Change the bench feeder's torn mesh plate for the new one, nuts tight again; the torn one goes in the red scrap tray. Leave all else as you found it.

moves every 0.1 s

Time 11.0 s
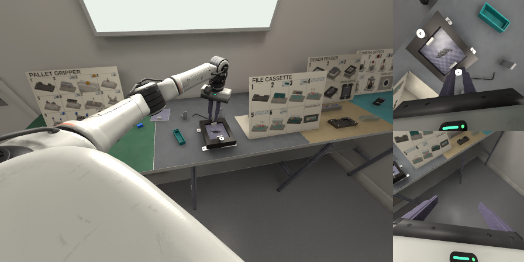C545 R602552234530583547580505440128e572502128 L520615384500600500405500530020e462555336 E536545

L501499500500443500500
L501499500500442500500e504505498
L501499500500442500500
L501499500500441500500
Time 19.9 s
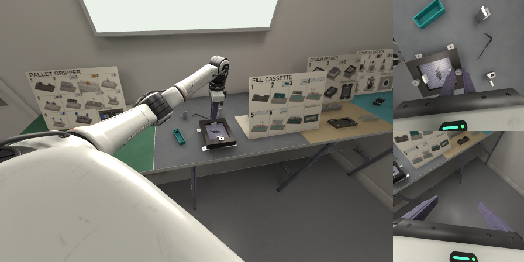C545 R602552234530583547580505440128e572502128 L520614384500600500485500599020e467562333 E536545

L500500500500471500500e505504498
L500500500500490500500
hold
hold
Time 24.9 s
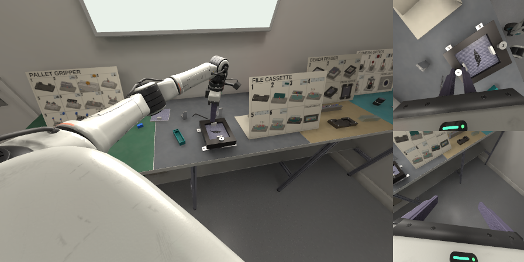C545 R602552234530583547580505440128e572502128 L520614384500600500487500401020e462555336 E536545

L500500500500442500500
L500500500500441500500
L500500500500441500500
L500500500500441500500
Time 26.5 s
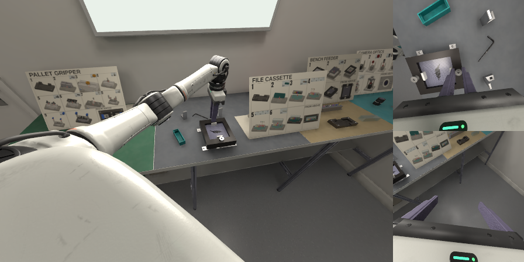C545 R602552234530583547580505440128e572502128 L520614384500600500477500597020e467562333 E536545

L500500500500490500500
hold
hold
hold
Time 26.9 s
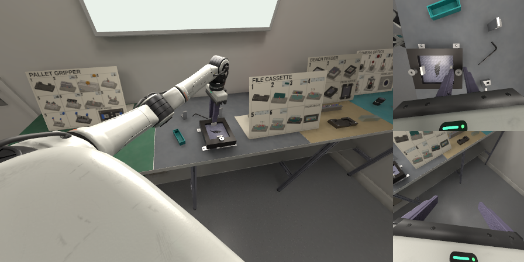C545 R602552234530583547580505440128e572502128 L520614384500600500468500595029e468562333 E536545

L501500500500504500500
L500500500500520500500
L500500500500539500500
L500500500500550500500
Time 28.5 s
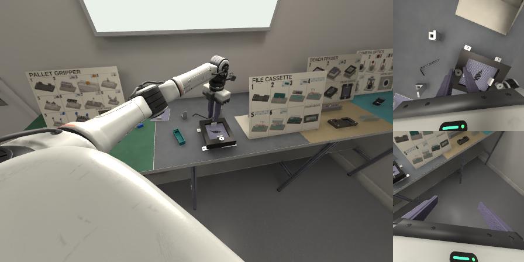C545 R602552234530583547580505440128e572502128 L520614384500600500554500416029e463556336 E536545

L500500500500556500500
L500501500500557500500
L500500500500557500500
L500500500500556500500
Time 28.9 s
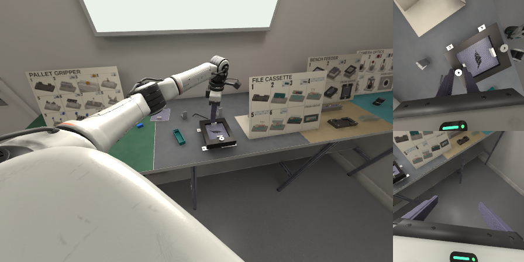C545 R602552234530583547580505440128e572502128 L520614384500600500471500404029e462554336 E536545

L500500500500556500500
L500500500500557500500
L500500500500557500500e501501500
L500500500500557500500
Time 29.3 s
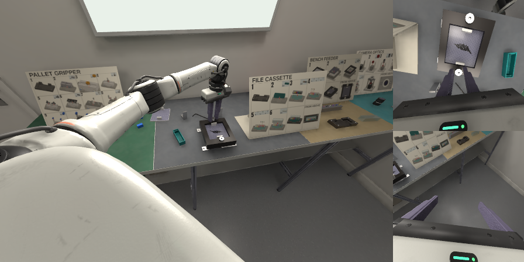C545 R602552234530583547580505440128e572502128 L520614384500600500409500460029e462553337 E536545

L500500500500557500500
L500500500500556500500
L500500500500553501470
L499500500500540501500
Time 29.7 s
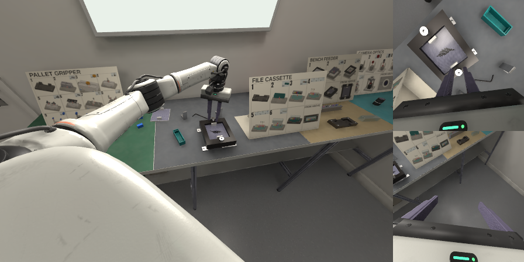C545 R602552234530583547580505440128e572502128 L520615384500600500409500542029e462552337 E536545

L500500500500524500500
L500500500500511500500
hold
hold
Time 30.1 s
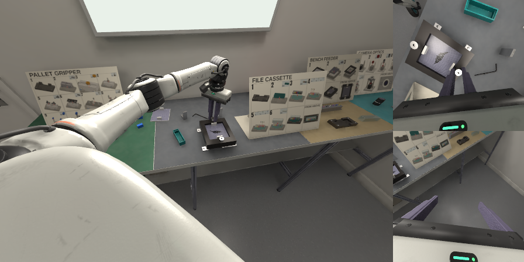C545 R602552234530583547580505440128e572502128 L520614384500600500421500561020e462551337 E536545

hold
hold
L500500500500479500500
L500500500500457500500
L500500500500447500500
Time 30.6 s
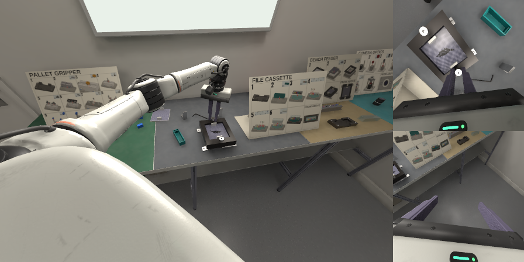C545 R602552234530583547580505440128e572502128 L520614384500600500406500533020e462552337 E536545

L500500500500443500500
L500500500500441500500
L500500500500441500500
L500500500500442500500e500506498
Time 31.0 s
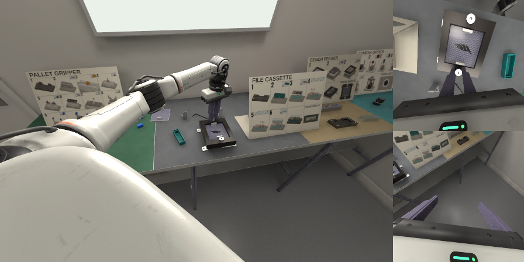C545 R602552234530583547580505440128e572502128 L520614384500600500421500439020e462553337 E536545

L500500500500442500500
L500500500500441500500
L500500500500441500500
L500500500500441500500
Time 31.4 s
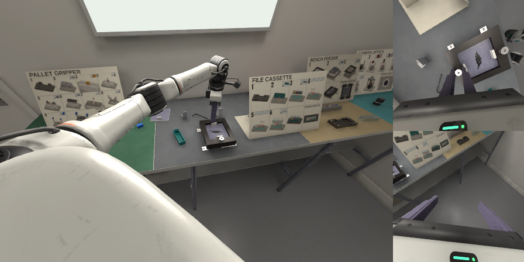C545 R602552234530583547580505440128e572502128 L520614384500600500498500400020e463554336 E536545

L500500500500441500500
L500500500500442500500
L500500500500442500500e503507498
L500500500500441500500
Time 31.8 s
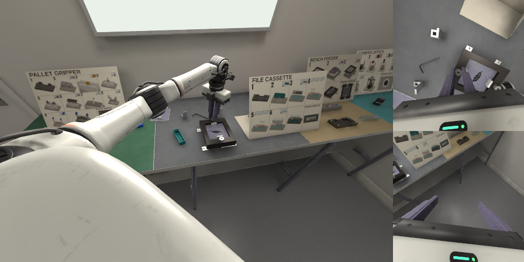C545 R602552234530583547580505440128e572502128 L520614384500600500577500436020e463556335 E536545

L500500500500441500500
L500500500500441500500
L500500500500441500500
L500500500500442500500
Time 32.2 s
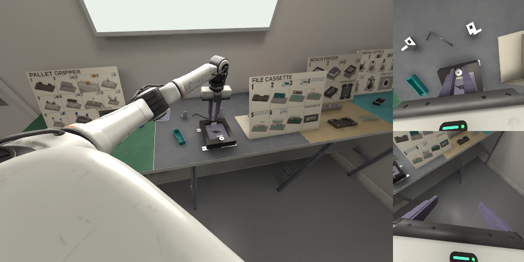C545 R602552234530583547580505440128e572502128 L520614384500600500598500520020e464558335 E536545

L500500500500442500500
L500500500500441500500
L500500500500441500500
L500500500500441500500e506506497
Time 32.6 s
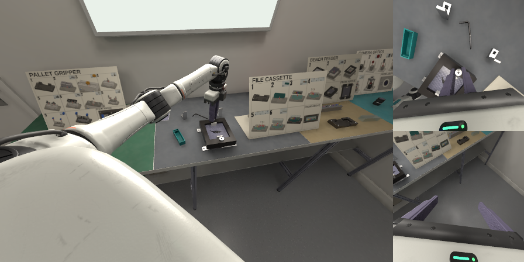C545 R602552234530583547580505440128e572502128 L520614384500600500546500589020e465560334 E536545

L500500500500442500500
L500500500500445500500
L500500500500452500510
L500500500500471500500
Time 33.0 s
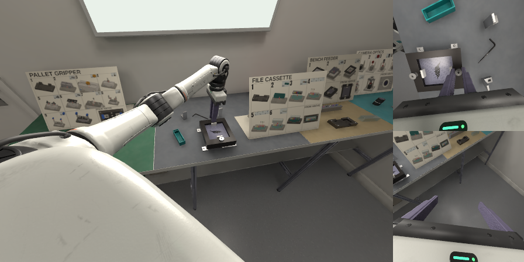C545 R602552234530583547580505440128e572502128 L520614384500600500472500596020e467562333 E536545

hold
hold
hold
hold
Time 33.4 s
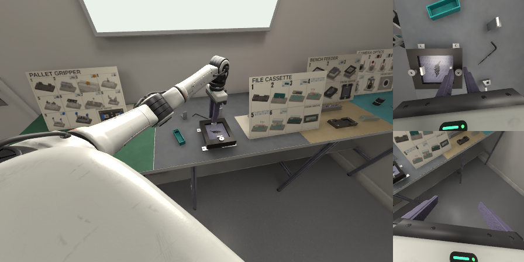C545 R602552234530583547580505440128e572502128 L520614384500600500469500595030e467562333 E536545

L500500500500503500500
L500500500500520500500
L500500500500538500500
L500500500500549500500
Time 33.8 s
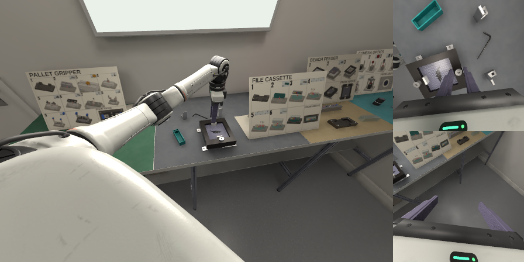C545 R602552234530583547580505440128e572502128 L520614384500600500508500600030e467562333 E536545

L500500500500553500500
L500500500500554500500
L500500500500555500500
L500500500500555500500e499499501
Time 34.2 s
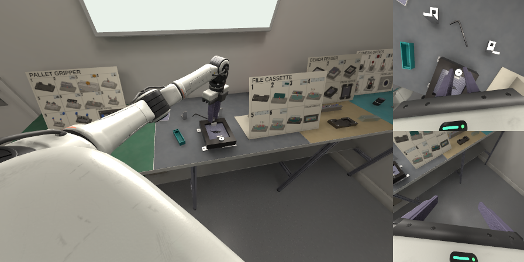C545 R602552234530583547580505440128e572502128 L520614384500600500579500561030e465559334 E536545

L500500501500555500500
L501500500499555500500
L500500500500555500500
L500500500500555499500
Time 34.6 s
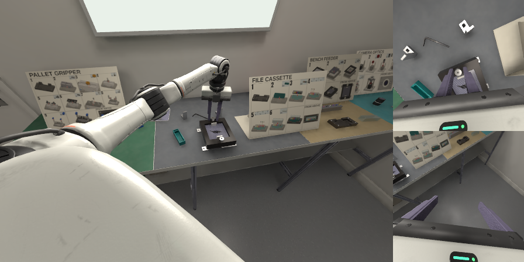C545 R602552234530583547580505440128e572502128 L520614384500600500598500482030e464558335 E536545

L499500500500555500500
L500500500500555500500
L501500500500555500500
L500500500500555500500
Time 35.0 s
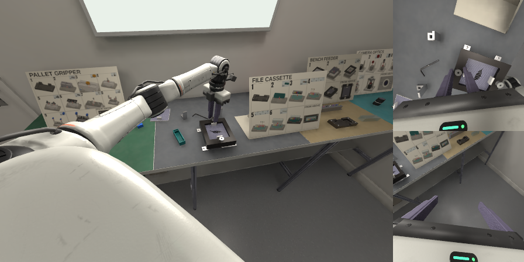C545 R602552234530583547580505440128e572502128 L520614384500600500552500415030e463556336 E536545

L499500500500555500500
L500500500499555500500
L501500500499553500470
L501500500500539500500
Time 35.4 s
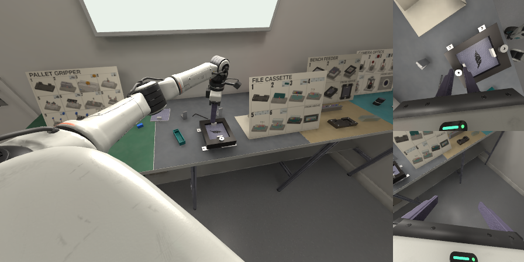C545 R602552234530583547580505440128e572502128 L520614384500600500475500403030e463554336 E536545

L500500500500523500500e499502499
L499500500500510500500
L500501500500503500500
L500500500
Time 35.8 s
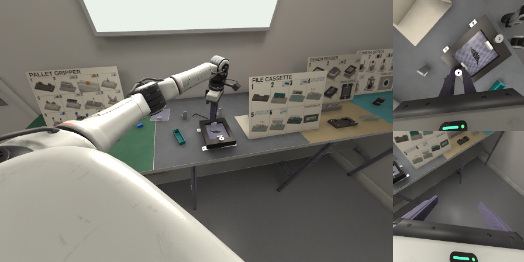C545 R602552234530583547580505440128e572502128 L520614384500600500462500408020e463554336 E536545

hold
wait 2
L500500500500480500500
L500500500500461500500
L500500500500452500500
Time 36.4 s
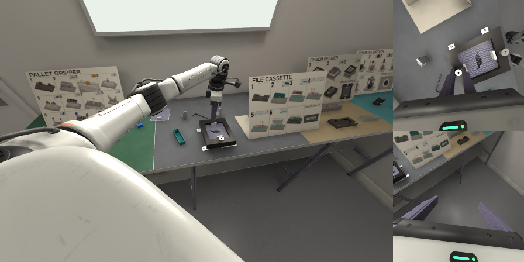C545 R602552234530583547580505440128e572502128 L520614384500600500499500400020e463555336 E536545

L500500500500448500500
L500500500500447500500
L500500500500447500500
L500500500500446500500
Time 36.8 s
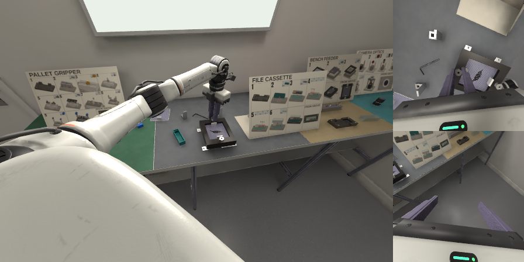C545 R602552234530583547580505440128e572502128 L520614384500600500572500431020e463556336 E536545

L500500500500446500500e503506498
L500500500500447500500
L500500500500447500500
L500500500500447500500
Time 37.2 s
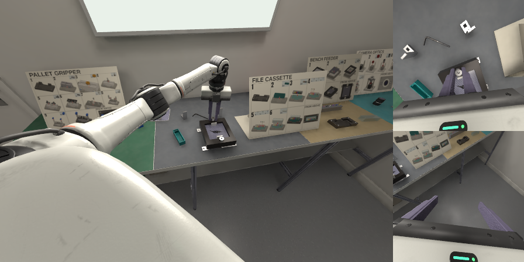C545 R602552234530583547580505440128e572502128 L520614384500600500600500505020e464558335 E536545

L500500500500447500500
L500500500500446500500
L500500500500446500500
L500500500500447500500e505507497
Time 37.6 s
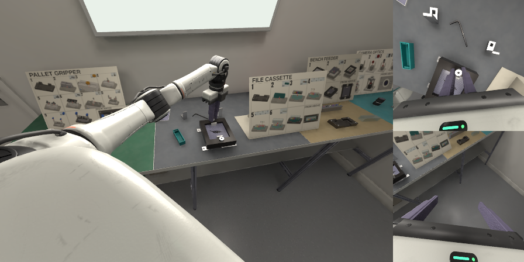C545 R602552234530583547580505440128e572502128 L520614384500600500565500576020e465559334 E536545

L500500500500447500500
L500500499500446500500
L500500500500448500500
L500500500500458500500
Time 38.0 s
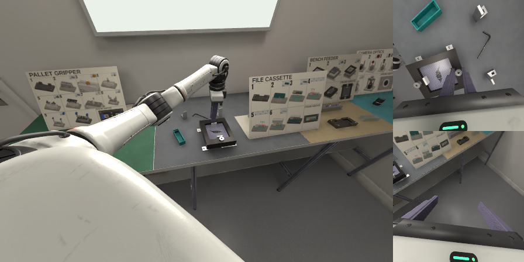C545 R602552234530583547580505440128e572502128 L520614384500600500492500600020e466562333 E536545

L500500500500470500500
L501496500500484500500
L500491500
L500486500
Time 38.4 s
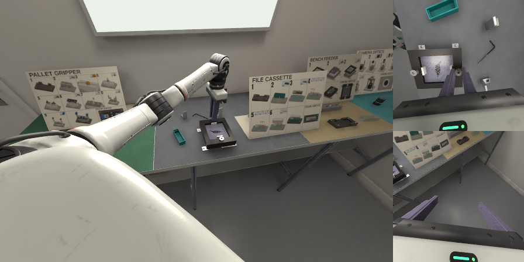C545 R602552234530583547580505440128e572502128 L520612384500600500472500596020e467562333 E536545

L500485500
L500490500
hold
hold
hold
